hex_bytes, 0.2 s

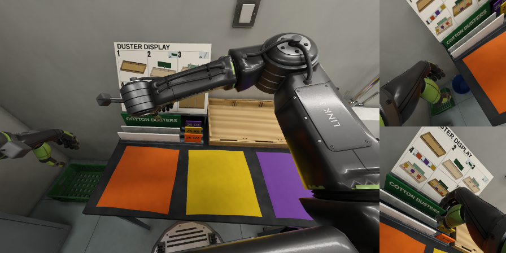R -112 330 379, 1 97 23, 4 -23 97, 23, tips 15 27 125, 21 64 125, 4 65 126, -12 65 122, -27 67 109. L -389 368 220, 0 100 0, -6 0 -100, 47, tips 15 -17 124, 21 -78 125, 4 -79 125, -12 -80 122, -27 -82 109. Base. Head -8 47. Camera 510, 0 73 68, 100 0 0

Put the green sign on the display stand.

8B388586B7CA7FA800E358078477F28007DE7FA8007ED7F980080080080080080080080080580080080079D800800800800800800800800800800800800800800800800800800800800
